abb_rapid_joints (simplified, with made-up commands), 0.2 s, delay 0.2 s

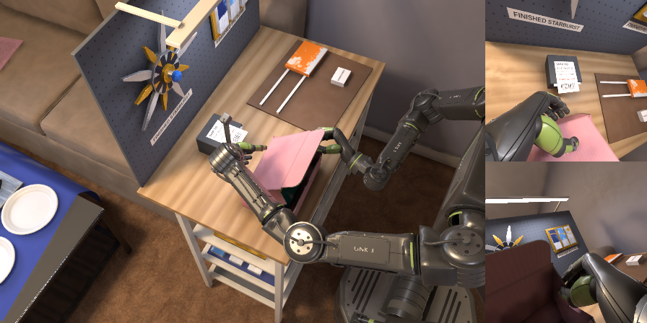R joints 38 24 -87 106 -58 -96 154, 495 -56 127, 92 33 -20, 38 -79 48, 1, tips 16 37 125, 21 56 127, 4 50 124, -12 50 121, -28 49 109. L joints 71 19 -59 48 92 -73 48, 619 56 143, -42 -74 -53, -79 1 61, 46, tips 15 -16 125, 21 -78 125, 4 -77 125, -13 -78 121, -27 -80 109. Torso joints 422. Base. Camera 212 681 1222, 32 -44 -84, -86 -51 -6
T_ROB_R: MoveAbsJ [37.8,24.3,-87.2,105.9,-57.9,-95.8,153.8], v10, fine, tool0;
T_ROB_R: g_MoveTo 1.2;
T_ROB_R: Set_thumb [16.1,36.9,124.6];
T_ROB_R: Set_index [20.8,56.4,126.8];
T_ROB_R: Set_middle [4.2,49.9,124.4];
T_ROB_R: Set_ring [-12.2,50.2,121.1];
T_ROB_R: Set_little [-27.5,49.1,109.4];
T_ROB_L: MoveAbsJ [70.7,19.3,-59.3,48.0,91.9,-72.7,48.3], v10, fine, tool0;
T_ROB_L: g_MoveTo 46.4;
T_ROB_L: Set_thumb [15.1,-16.1,124.6];
T_ROB_L: Set_index [21.0,-77.6,125.5];
T_ROB_L: Set_middle [4.3,-77.3,124.9];
T_ROB_L: Set_ring [-12.7,-77.9,121.1];
T_ROB_L: Set_little [-27.5,-80.0,109.1];
Set_torso [422.5];
Set_base [0.0,0.0,0.0];

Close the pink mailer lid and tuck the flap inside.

T_ROB_R: MoveAbsJ [37.8,24.4,-87.3,105.9,-58.0,-95.7,153.8], v10, fine, tool0;
T_ROB_R: g_MoveTo 0.0;
T_ROB_R: Set_thumb [12.7,43.3,122.6];
T_ROB_R: Set_index [20.6,46.8,123.5];
T_ROB_R: Set_middle [4.3,49.7,124.3];
T_ROB_R: Set_ring [-12.1,50.1,121.1];
T_ROB_R: Set_little [-27.5,49.0,109.4];
T_ROB_L: MoveAbsJ [71.5,16.5,-59.4,43.8,91.9,-73.2,47.1], v100, fine, tool0;
T_ROB_L: Set_thumb [15.0,-15.8,124.3];
T_ROB_L: Set_index [21.0,-78.2,125.6];
T_ROB_L: Set_ring [-12.7,-78.0,121.2];
T_ROB_L: Set_little [-27.2,-80.2,108.9];
Set_base [0.0,-0.1,0.0];
